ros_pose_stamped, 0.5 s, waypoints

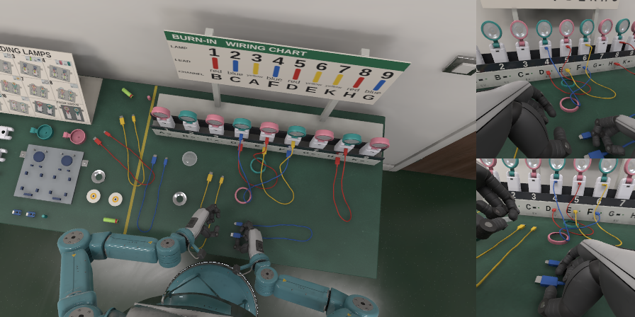R 355 -92 -3, 15 59 -79, 97 -23 1, 13, tips 18 27 106, 18 66 107, 6 43 74. L 383 -24 79, 5 -63 -78, -100 -8 0, 11, tips 17 -29 106, 17 -66 108, 6 -44 74. Base. Camera 292 -91 1357, 24 3 -97, 13 -99 1
right_pose: {position: {x: 0.3547, y: -0.0918, z: -0.0031}, orientation: {x: -0.741, y: -0.590, z: -0.255, w: 0.194}}
right_gripper: {position: 0.0127}
right_thumb: {thumb_x: 0.0183, thumb_y: 0.0270, thumb_z: 0.1060}
right_index: {index_x: 0.0176, index_y: 0.0660, index_z: 0.1074}
right_middle: {middle_x: 0.0058, middle_y: 0.0435, middle_z: 0.0741}
left_pose: {position: {x: 0.3834, y: -0.0235, z: 0.0790}, orientation: {x: 0.691, y: -0.641, z: 0.247, w: 0.226}}
left_gripper: {position: 0.0112}
left_thumb: {thumb_x: 0.0173, thumb_y: -0.0285, thumb_z: 0.1059}
left_index: {index_x: 0.0174, index_y: -0.0659, index_z: 0.1078}
left_middle: {middle_x: 0.0065, middle_y: -0.0436, middle_z: 0.0743}
base: {forward: 0.0000, left: 0.0000, turn_left: 0.000}

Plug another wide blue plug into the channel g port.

right_pose: {position: {x: 0.3549, y: -0.0907, z: -0.0085}, orientation: {x: -0.742, y: -0.590, z: -0.250, w: 0.197}}
right_gripper: {position: 0.0053}
right_thumb: {thumb_x: 0.0176, thumb_y: 0.0320, thumb_z: 0.1069}
right_index: {index_x: 0.0178, index_y: 0.0596, index_z: 0.1080}
right_middle: {middle_x: 0.0058, middle_y: 0.0436, middle_z: 0.0741}
left_pose: {position: {x: 0.3840, y: -0.0233, z: 0.0788}, orientation: {x: 0.691, y: -0.640, z: 0.247, w: 0.227}}
left_gripper: {position: 0.0114}
left_thumb: {thumb_x: 0.0167, thumb_y: -0.0279, thumb_z: 0.1057}
left_index: {index_x: 0.0172, index_y: -0.0657, index_z: 0.1078}
left_middle: {middle_x: 0.0065, middle_y: -0.0437, middle_z: 0.0745}
base: {forward: 0.0001, left: 0.0000, turn_left: 0.000}
